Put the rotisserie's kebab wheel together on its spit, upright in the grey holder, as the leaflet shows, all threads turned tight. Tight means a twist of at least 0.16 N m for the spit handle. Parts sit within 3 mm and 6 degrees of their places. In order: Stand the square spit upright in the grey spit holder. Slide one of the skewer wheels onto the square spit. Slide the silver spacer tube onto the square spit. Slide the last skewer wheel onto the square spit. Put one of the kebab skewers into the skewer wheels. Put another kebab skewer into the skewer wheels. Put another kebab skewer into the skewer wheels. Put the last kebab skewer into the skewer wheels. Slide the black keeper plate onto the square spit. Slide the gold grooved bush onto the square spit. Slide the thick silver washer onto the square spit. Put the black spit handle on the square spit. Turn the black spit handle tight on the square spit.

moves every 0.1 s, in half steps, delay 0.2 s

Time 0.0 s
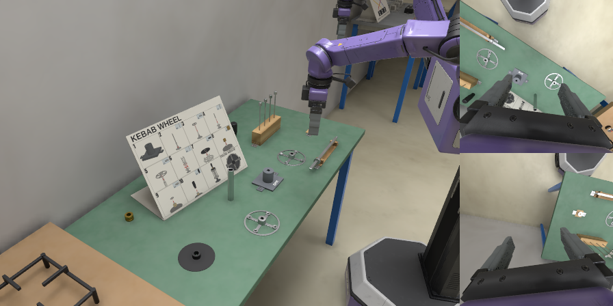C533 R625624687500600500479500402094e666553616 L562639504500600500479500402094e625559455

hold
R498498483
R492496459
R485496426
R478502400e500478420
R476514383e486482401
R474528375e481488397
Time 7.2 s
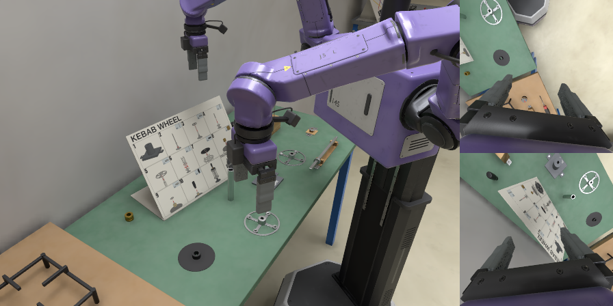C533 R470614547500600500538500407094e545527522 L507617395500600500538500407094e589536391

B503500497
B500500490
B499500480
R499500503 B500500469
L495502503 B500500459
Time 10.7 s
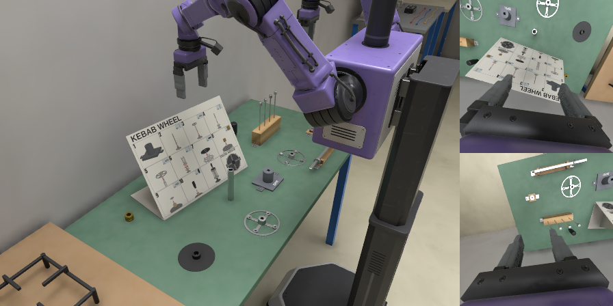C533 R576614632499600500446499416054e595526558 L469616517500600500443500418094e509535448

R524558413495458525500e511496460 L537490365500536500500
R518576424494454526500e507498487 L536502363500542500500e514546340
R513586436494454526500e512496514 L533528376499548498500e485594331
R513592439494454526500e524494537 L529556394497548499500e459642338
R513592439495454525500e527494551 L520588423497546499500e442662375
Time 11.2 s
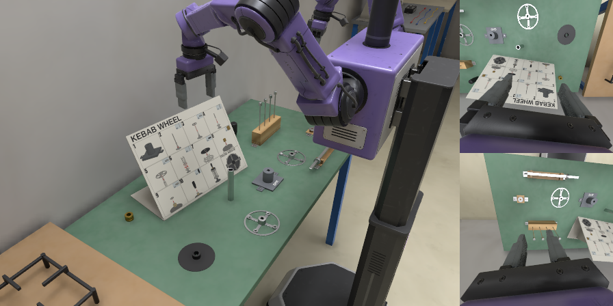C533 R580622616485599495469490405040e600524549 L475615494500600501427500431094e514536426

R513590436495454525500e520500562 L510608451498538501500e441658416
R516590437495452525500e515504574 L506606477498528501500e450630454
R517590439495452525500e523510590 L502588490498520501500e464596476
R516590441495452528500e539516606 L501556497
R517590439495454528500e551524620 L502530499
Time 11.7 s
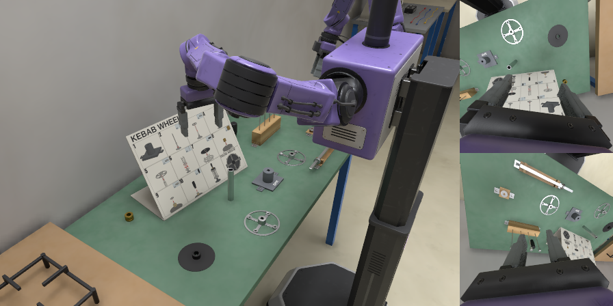C533 R582640604471595484501484401040e604523558 L478631481500600500412500453094e504563403

R519590438495454528500
R518588436496454527500
R518588436496452527500
R518588436496452527500
R518588436495452525500e551592620
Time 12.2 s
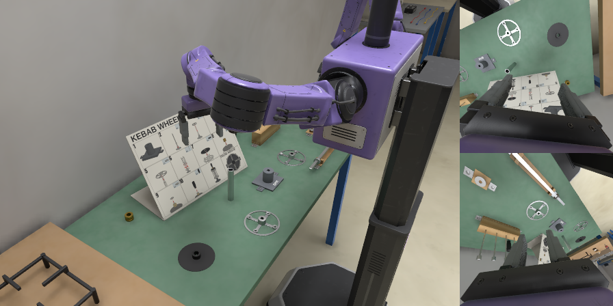C533 R586657592461587470534484407040e613528581 L478637481500600500410500456094e502570401

R521588437495454525500e543602611
R521588437495454525500e545612601
R521588437496454527500e555620591
R519588438496454527500e565628579
R520586440495456525500e562628565
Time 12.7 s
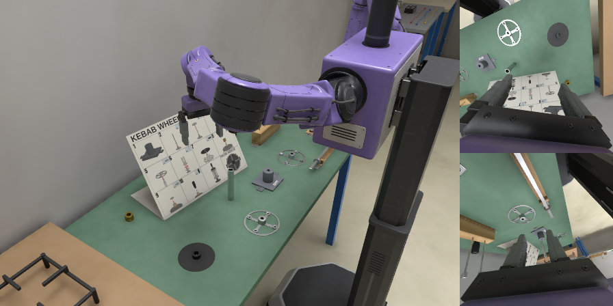C533 R589674580459579455564489424040e623546604 L478637481500600500410500456094e502570401

R516580453496464522500e553618549
R511570469498472517500e539600534
R506548486499482512500e526566520
R503526494e514536509
Re508514502
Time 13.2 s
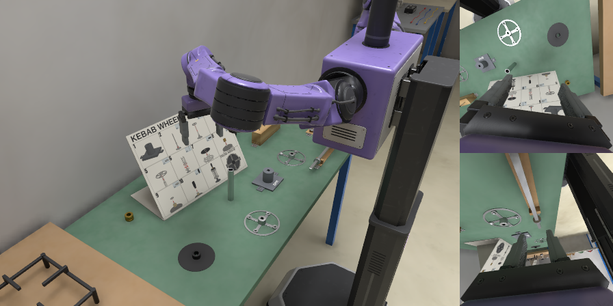C533 R592690570460571442582499443040e634569617 L479637481500600500410500456094e502570401

hold
hold
hold
hold
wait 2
R496522497
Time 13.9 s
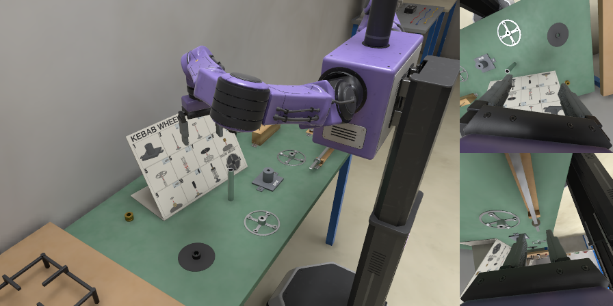C533 R592692570461571441584500445040e636574618 L478637481500600500410500456094e502570401

R495546496e516554509
R495562496e524574510
R496564497e526578506
R497558499e524568503
R499552498e525560500
R500548500e516554500
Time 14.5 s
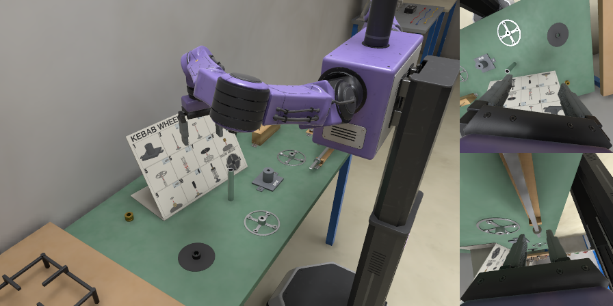C533 R591700569461570441584500445040e638583619 L478637481500600500410500456094e502570401

R500542500e509544500 Le500498500
R501530502e500530500
Re500516500
hold
R500502500
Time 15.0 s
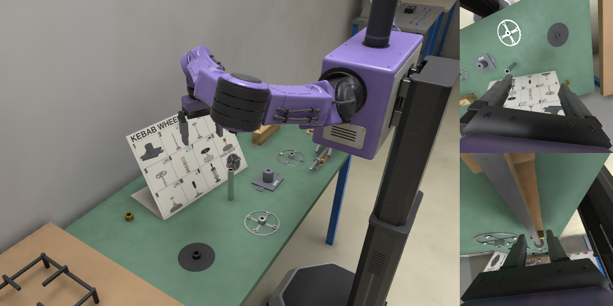C533 R591709569461570441584500445040e641593619 L478637481500600500410500456094e502570401

hold
R500500500499500498460
R500500500
hold
hold
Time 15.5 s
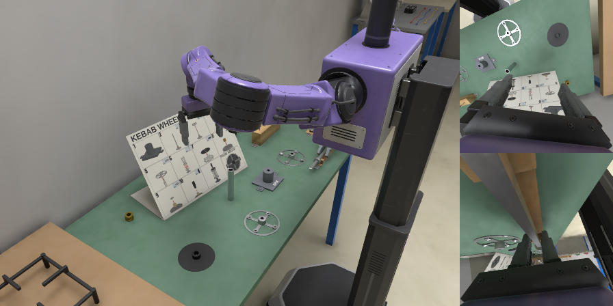C533 R591709569461571441584500445013e641594619 L478637481500600500410500456094e502570401

hold
hold
R500476500499502498500
R500448500498506496500
R499424498493514488500
R499414498487524480500
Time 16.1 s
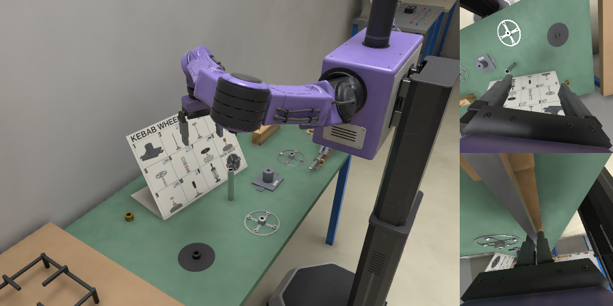C533 R591708569461571441583499445010e641593619 L478637481500600500410500456094e502570401

R496416497481532474500
R493422499479536470500
R487434500479536470500
R481444499479536468500
R473456496479538468500
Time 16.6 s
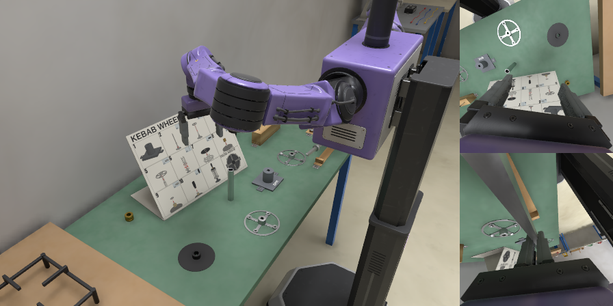C533 R591693569461571441571483432010e639577618 L478637481500600500410500456094e502570401

R464466497479538468500
R459472495479538470500
R458476498479538470500
R455476497479538470500
R455476497479538470500
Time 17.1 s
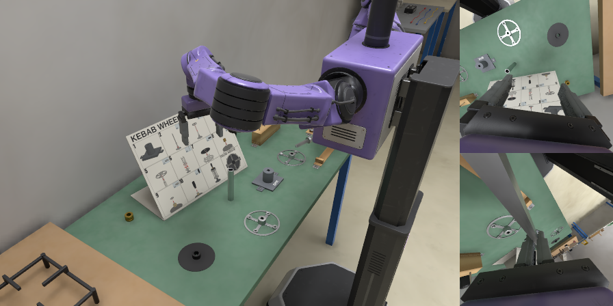C533 R585685569461571441546460421010e633568617 L478637481500600500410500456094e502570401

R455476497479536468500
R455478497479536468500
R455478497479536470500e447476490
R455478497479538470500
R457476496479538470500
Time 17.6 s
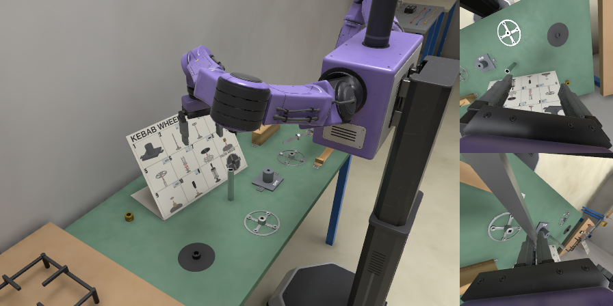C533 R576681568462571441516443420010e624564615 L478637481500600500410500456094e502570401

R457476496479538470500
R455476497479538470500
R455476497478538471500
R455478497477538469500
R455478497479538468500
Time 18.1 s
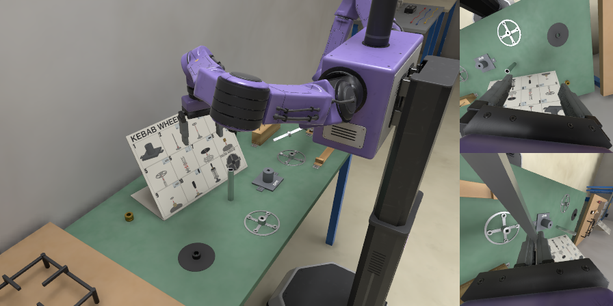C533 R568677568461572442483433428010e615559613 L478637481500600500410500456094e502570401

R455478497479538470500
R455476497479538470500
R455476497479538470500
R457476496479538470500
R457478496479536470500
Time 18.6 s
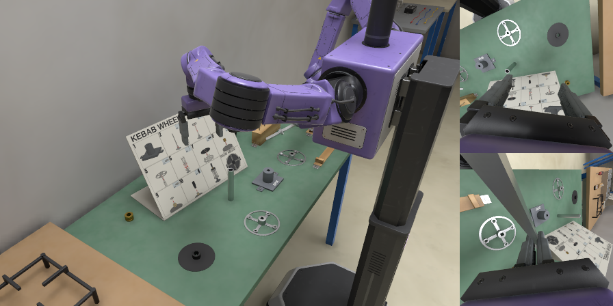C533 R559673567461571442453430446010e607555609 L478637481500600500410500456094e502570401

R455478497479536470500e460478467
R455476497479538470500e461480464
R455476497479538468500
R457476496479538468500
R457478496479538470500
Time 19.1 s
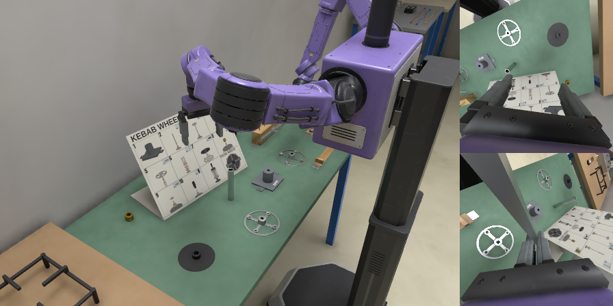C533 R551669567461571442428437470010e599550603 L478637481500600500410500456094e502570401

R458478493479538470500
R459480488479538470500
R462482475479538470500
R464484463479538470500
R469488446479538470500
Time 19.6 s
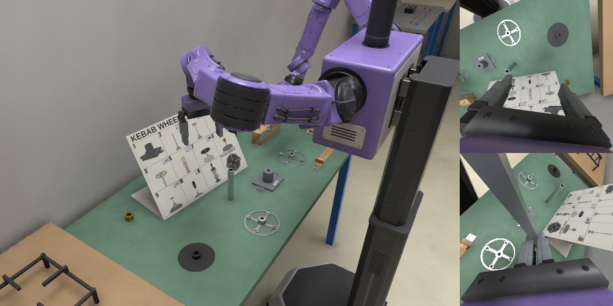C533 R543665565462572442412452498010e593547597 L478637481500600500410500456094e502570401

R475490432479538470500e477496478
R480494420479538470500e477500483
R482496412479538468500e476504485
R484498406479538468500e479508491
R483498405478538471500e479514495
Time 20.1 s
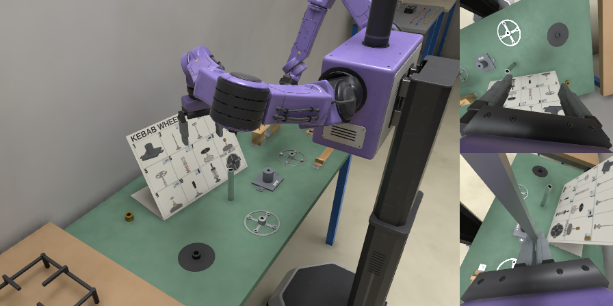C533 R537663554462572442408472526010e588546592 L478637481500600500410500456094e502570401

R486498406480536472500e480520501
R486500414481532474500e480522504
R492512434485524481500e477530508
R495522457491516487500e475534509
R498522479e480528509
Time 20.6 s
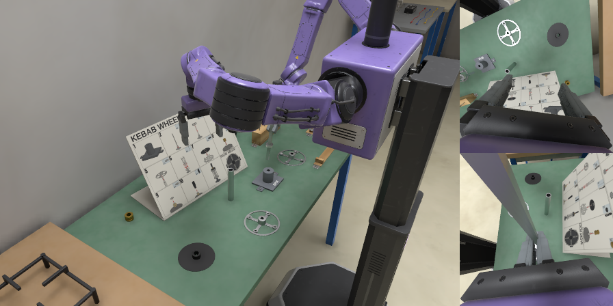C533 R533664536462572442414495550010e584548591 L478637481500600500410500456094e502570401

R500514491498504496500e489516506
Re495508503
hold
hold
hold
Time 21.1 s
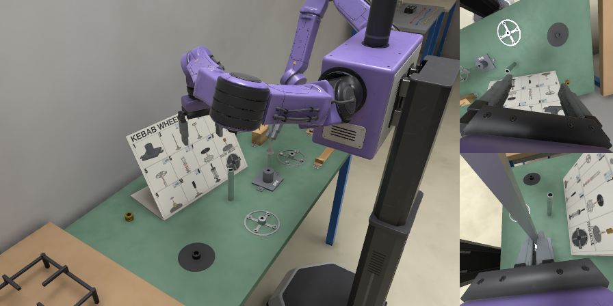C533 R533667532462572442416500555010e581553592 L478637481500600500410500456094e502570401

R500498500498500501500
hold
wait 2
R500502500
R499506498
R499510498
